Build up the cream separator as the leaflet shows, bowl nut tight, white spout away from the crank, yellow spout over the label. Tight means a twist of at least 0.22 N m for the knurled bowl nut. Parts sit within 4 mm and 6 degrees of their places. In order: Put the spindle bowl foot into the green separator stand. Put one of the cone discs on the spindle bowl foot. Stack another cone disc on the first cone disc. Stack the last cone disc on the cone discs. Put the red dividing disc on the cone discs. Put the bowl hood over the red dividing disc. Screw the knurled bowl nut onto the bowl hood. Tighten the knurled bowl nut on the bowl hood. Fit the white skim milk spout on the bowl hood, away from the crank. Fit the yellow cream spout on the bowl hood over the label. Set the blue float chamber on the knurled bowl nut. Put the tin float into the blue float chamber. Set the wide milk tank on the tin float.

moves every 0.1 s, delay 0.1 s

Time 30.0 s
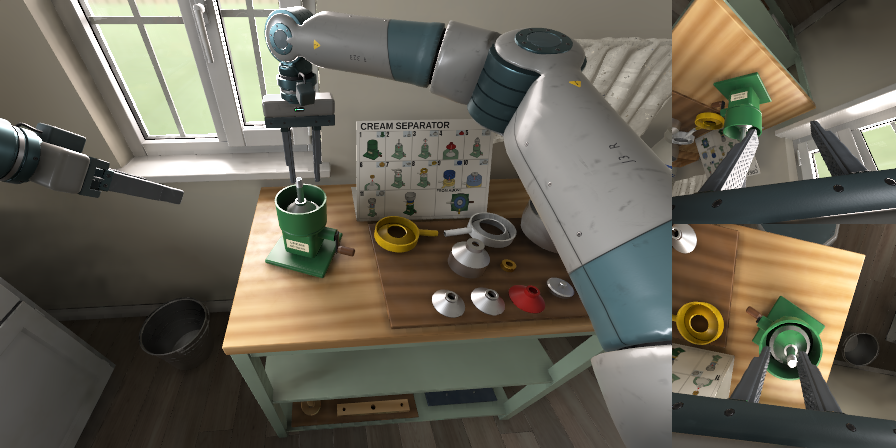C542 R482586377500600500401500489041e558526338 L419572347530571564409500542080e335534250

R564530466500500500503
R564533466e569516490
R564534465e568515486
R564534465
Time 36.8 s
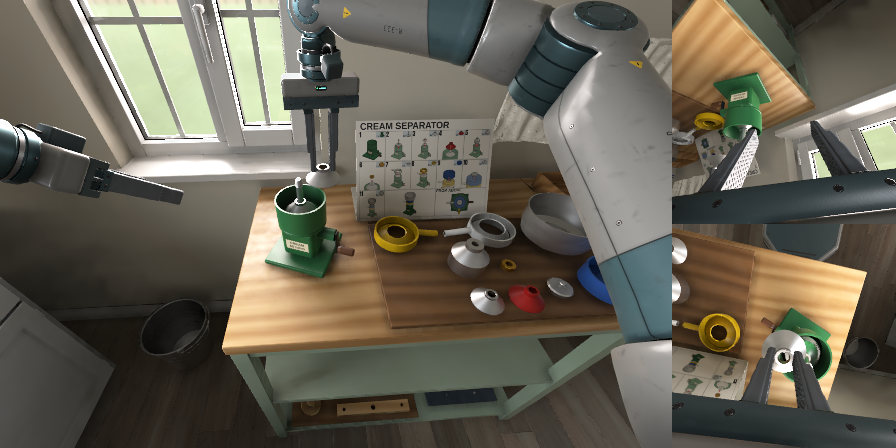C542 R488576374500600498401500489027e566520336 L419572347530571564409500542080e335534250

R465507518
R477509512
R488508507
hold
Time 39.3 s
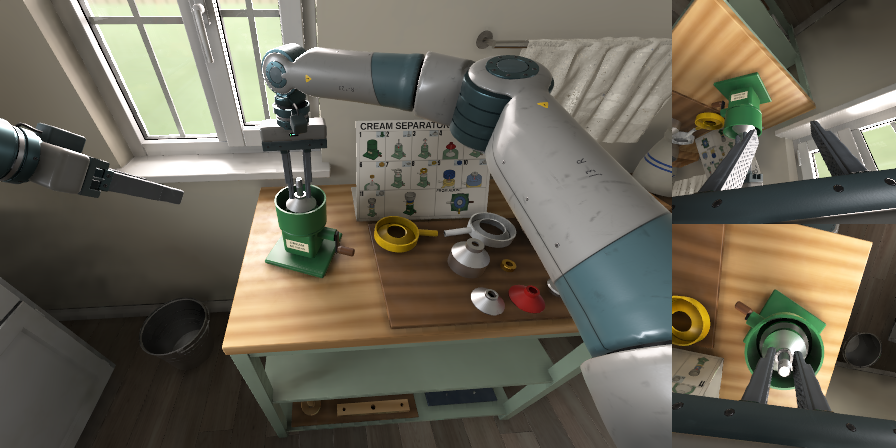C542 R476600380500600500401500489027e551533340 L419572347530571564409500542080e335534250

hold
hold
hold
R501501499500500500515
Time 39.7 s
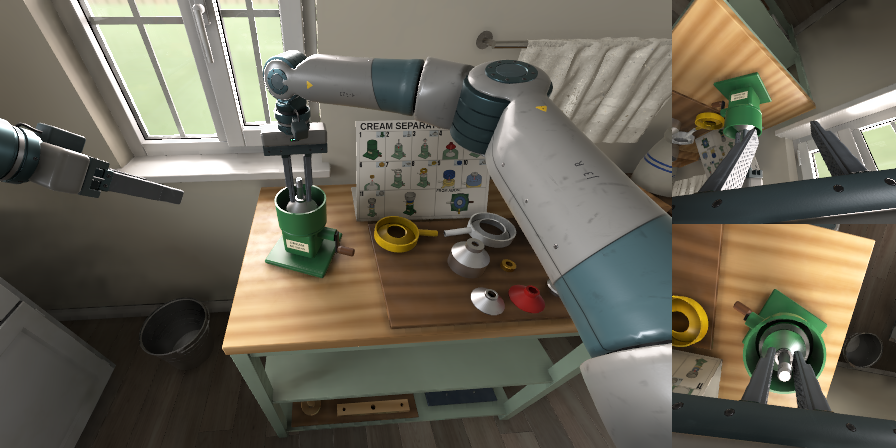C542 R476601380500600500401500489027e552535340 L419572347530571564409500542080e335534250

hold
hold
hold
R501496498
R501489499
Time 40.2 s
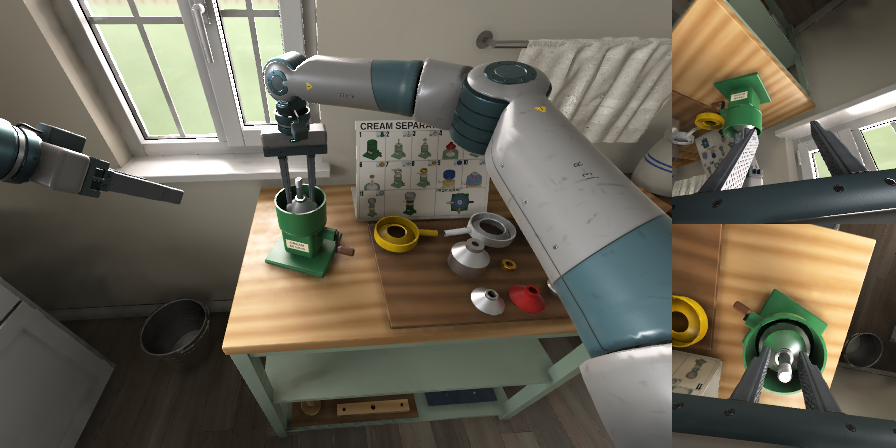C542 R476602380500600500401500489042e552535340 L419572347530571564409500542080e335534250

R501480499
R501472499
R501466499
R502464499
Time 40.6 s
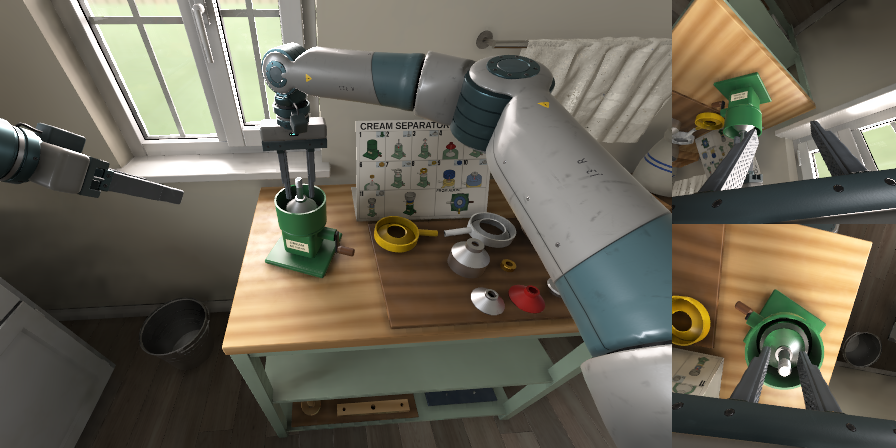C542 R476598380500600500401500489042e551533340 L419572347530571564409500542080e335534250

R504463498e496479494
R516465493
R530469488500501500500
R548477481
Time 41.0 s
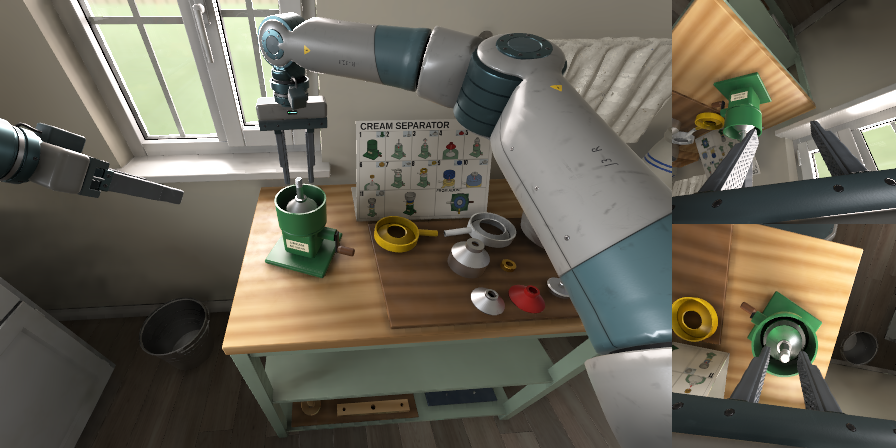C542 R477587380500600500401500489042e551526338 L419572347530571564409500542080e335534250

R561485476500501500503
R568494473500501500500
R571501471499502500504
R570508471
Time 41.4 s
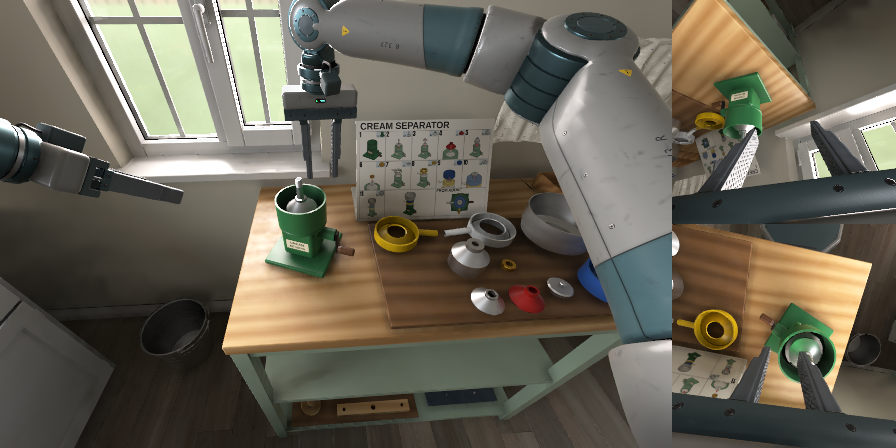C542 R492581374500600501401500490042e569522336 L419572347530571564409500542080e335534250

R570515471499502500506e571509483
R568522472e568513481
R567528472e566517479
R566533473499501500500e562521478
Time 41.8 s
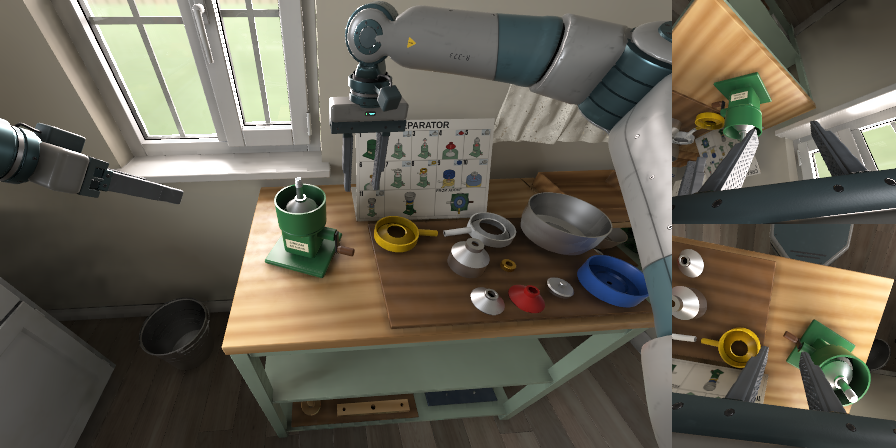C542 R513585366500600501400500492048e591524331 L419572347530571564409500542080e335534250

R564536473
R564537473499502500500
R563537473499502500503
R562537474
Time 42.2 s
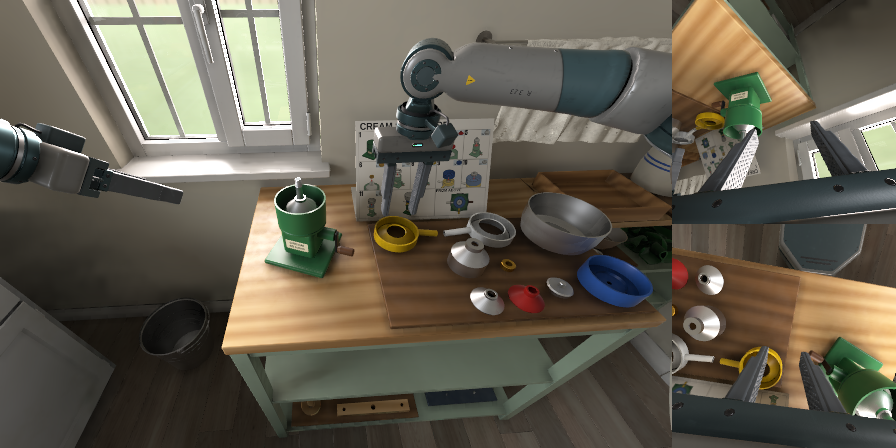C542 R532596358499600500400499493048e611531323 L419572347530571564409500542080e334535250

R562537474e553524463
R562538474500501499500
R562537474
R562537474500502499500
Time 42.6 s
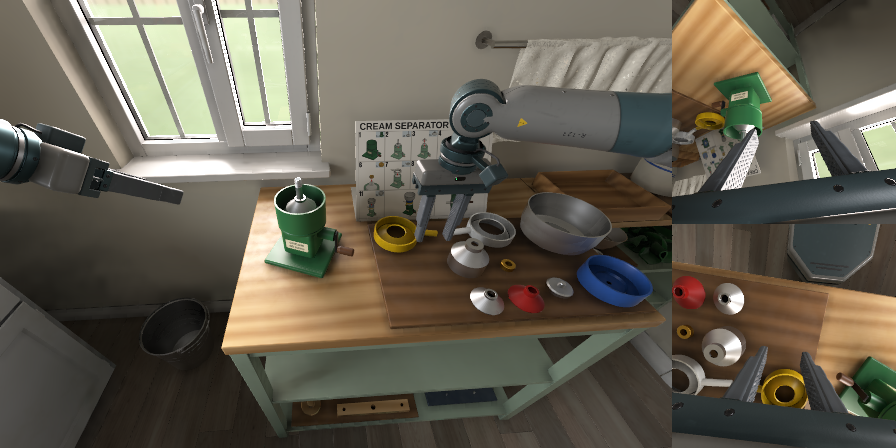C542 R551607350499600500400499494051e628539312 L419572347530571564409500542080e334535250

R562537474
R560537475
R556536476500501500500
R549533479500501500500
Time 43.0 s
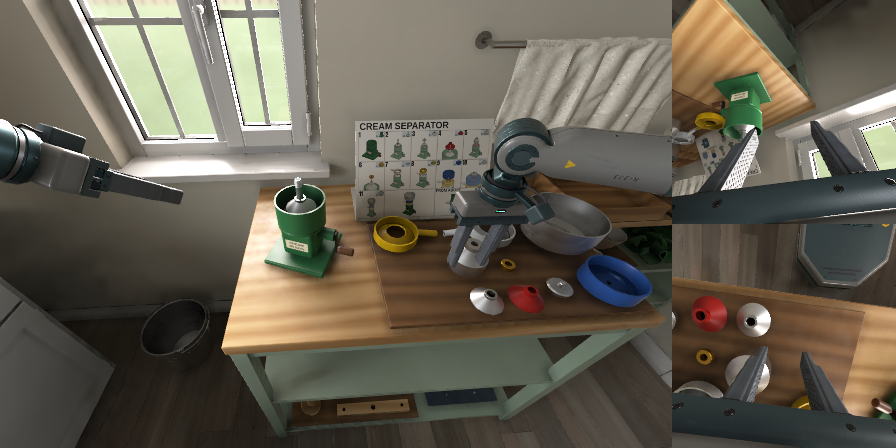C542 R569619343500600500400500496051e642547297 L419572347530571564409500542080e334535250

R541529482
R530523487500501500500
R520519491
R511512495
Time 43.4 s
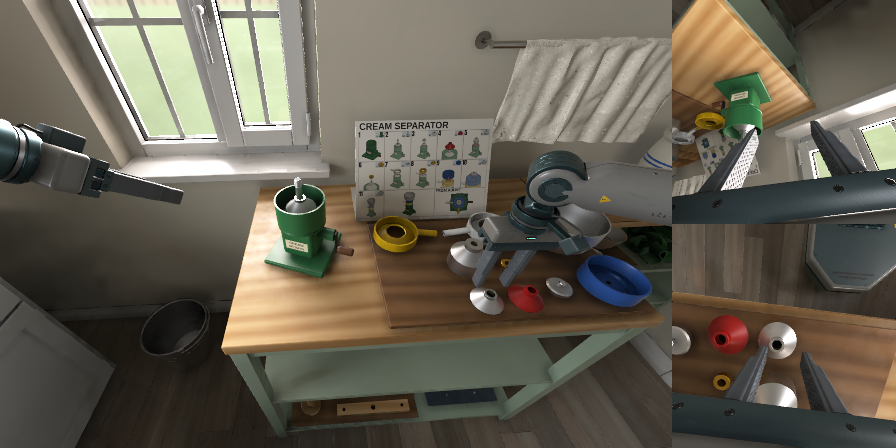C542 R583629337499600500400499497051e650553284 L419572347530571564409500542080e334535250

hold
hold
hold
hold
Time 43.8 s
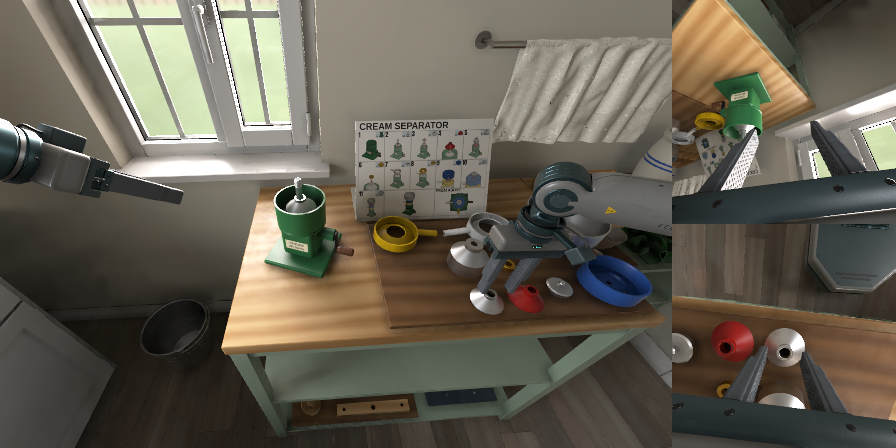C542 R586632336499600500400499497051e651554282 L419572347530571564409500542080e334535250

hold
hold
R499499499
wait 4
R499501500
R499504500
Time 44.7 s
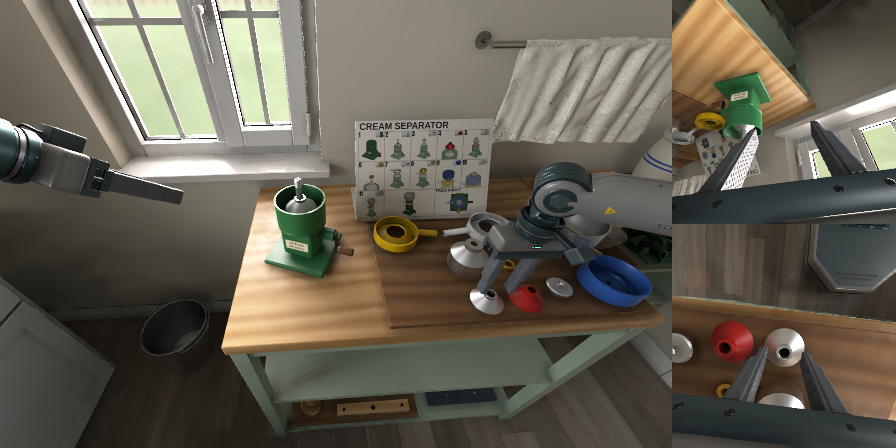C542 R586632336499600500400499497051e651554282 L419572347530571564409500542080e334535250

R499509500
R499513500e497501505
R499514499e497500505
R499512499
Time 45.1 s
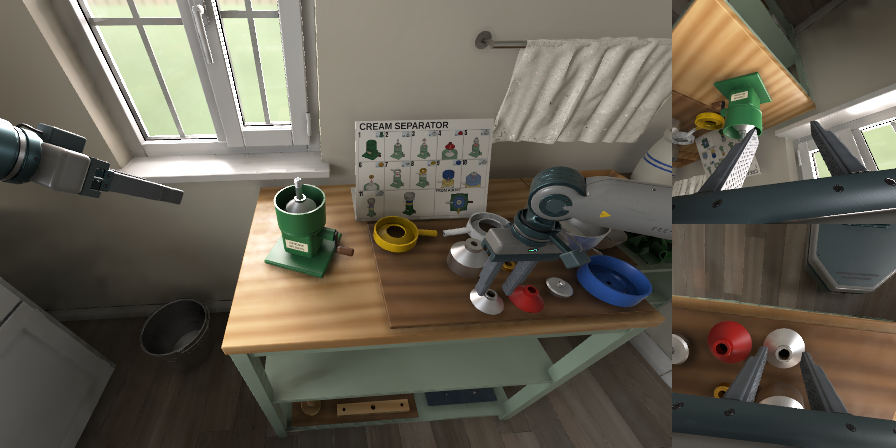C542 R585635336500600500400500497051e651555283 L419572347530571564409500542080e334535250

R500508499
hold
hold
R500500499500500500460
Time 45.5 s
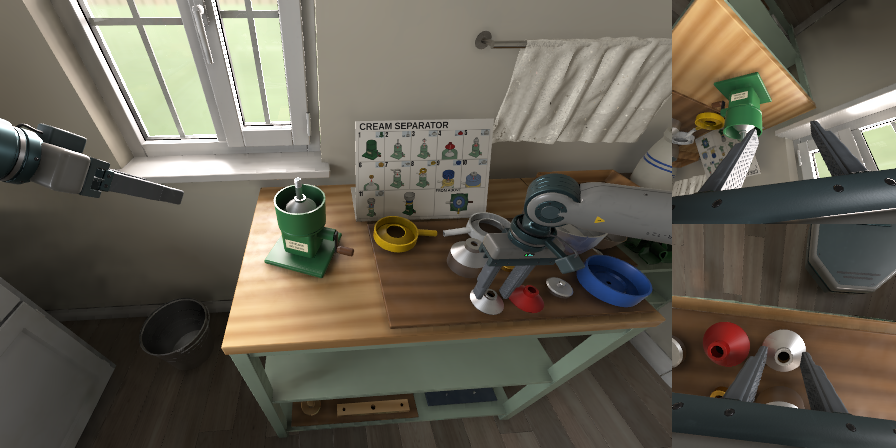C542 R585638336500600500400500497051e650555283 L419572347530571564409500542080e334535250

R500499499500500500460
R500499499500500500460
R500499499500500500490
R500499499500500500490
R500499499500500500490
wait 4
R498489500
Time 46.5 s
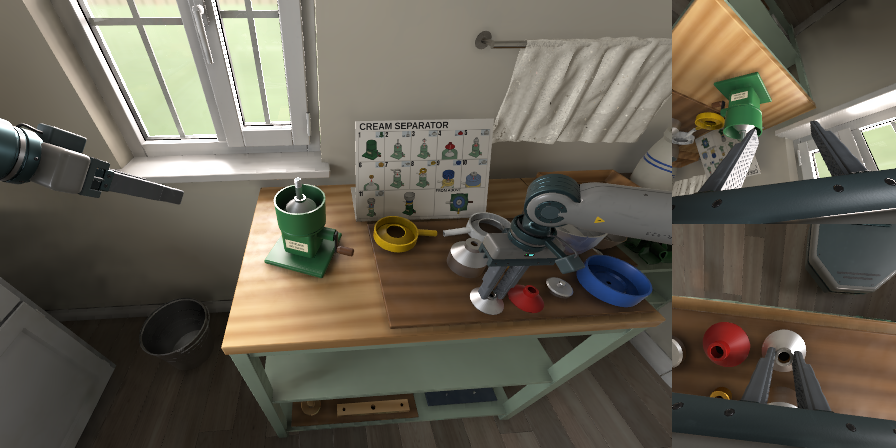C542 R585638336499600500400499497027e650555283 L419572347530571564409500542080e334535250

R494479501
R485464505
R475454509
R463449514
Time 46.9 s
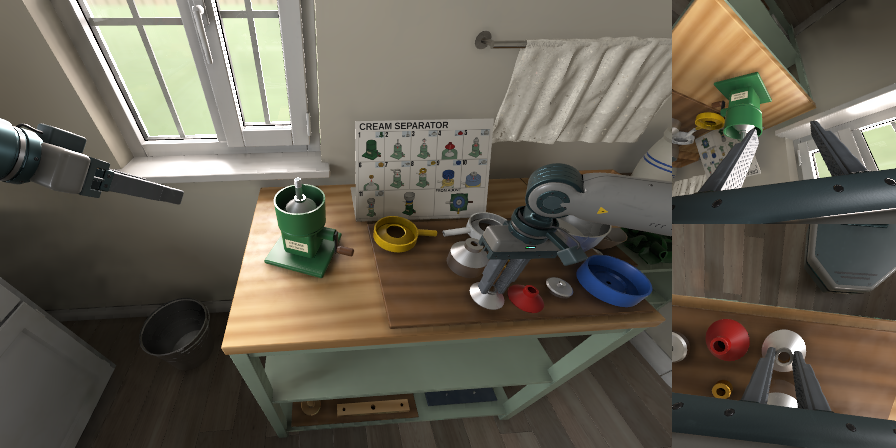C542 R583631337499600500400499497027e650553284 L419572347530571564409500542080e334535250

R453449518
R446452520e464472549
R442455522
R440457522
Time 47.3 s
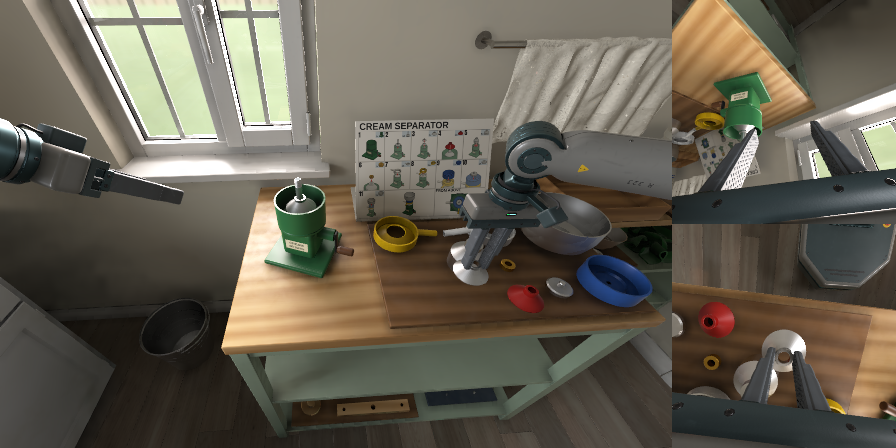C542 R569616343500600500400500497027e643547296 L419572347530571564409500542080e334534250

R440458522
R439459522
R439459522
R439459523e444472539
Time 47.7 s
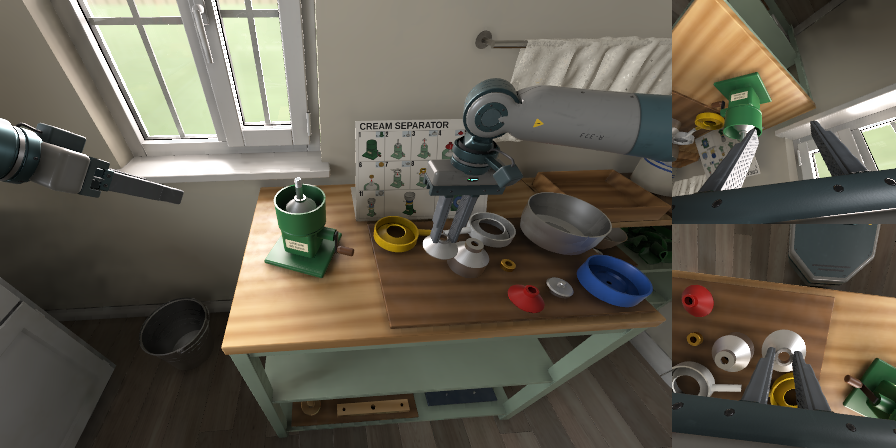C542 R551604350500600499400500497027e629538310 L419572347530571564409500542080e334534250

R439460523e443471535
R439459523
R439460522
R439460523
